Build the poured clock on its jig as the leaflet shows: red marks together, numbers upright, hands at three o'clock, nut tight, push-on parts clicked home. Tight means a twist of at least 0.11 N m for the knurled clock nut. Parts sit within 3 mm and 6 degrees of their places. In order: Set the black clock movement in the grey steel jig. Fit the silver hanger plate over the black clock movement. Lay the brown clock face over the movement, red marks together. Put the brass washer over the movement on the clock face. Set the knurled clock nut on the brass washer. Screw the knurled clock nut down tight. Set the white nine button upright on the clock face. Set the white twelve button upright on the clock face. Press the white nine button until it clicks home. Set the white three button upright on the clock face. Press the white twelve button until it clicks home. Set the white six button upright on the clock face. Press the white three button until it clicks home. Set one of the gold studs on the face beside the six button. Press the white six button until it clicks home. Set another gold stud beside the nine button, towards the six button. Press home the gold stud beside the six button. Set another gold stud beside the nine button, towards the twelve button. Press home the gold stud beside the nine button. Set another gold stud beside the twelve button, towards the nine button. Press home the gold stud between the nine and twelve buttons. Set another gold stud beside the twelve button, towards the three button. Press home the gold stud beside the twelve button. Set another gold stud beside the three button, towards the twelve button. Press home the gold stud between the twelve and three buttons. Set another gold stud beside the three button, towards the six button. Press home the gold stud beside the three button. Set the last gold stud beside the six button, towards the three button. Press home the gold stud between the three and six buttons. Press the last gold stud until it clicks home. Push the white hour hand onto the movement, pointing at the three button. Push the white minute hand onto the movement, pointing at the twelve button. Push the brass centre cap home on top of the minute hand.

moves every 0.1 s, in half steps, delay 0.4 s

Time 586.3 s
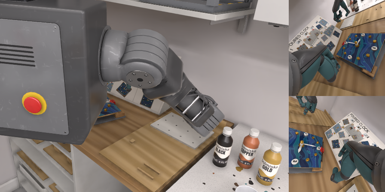C526 R488621501500600500494500600027t516518606i516576608m506543574r490540566e549599413 L415625542499600500400499498000t521456580i518452625m507456574r490460566e352545472

hold
hold
hold
hold
hold
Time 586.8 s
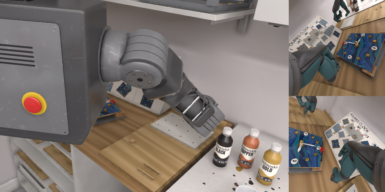C526 R488621501500600500494500600027t516518606i516576608m506543574r490540566e549599413 L415625542498600500400498498000t521456580i518452625m507456574r490460566e352545472

hold
hold
hold
hold
hold
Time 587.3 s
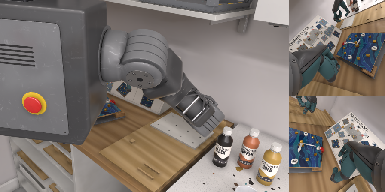C526 R488621501500600500494500600027t516518606i516576608m506543574r490540566e549599413 L415625542498600500400498498000t521456580i518452625m507456574r490460566e352545472

done
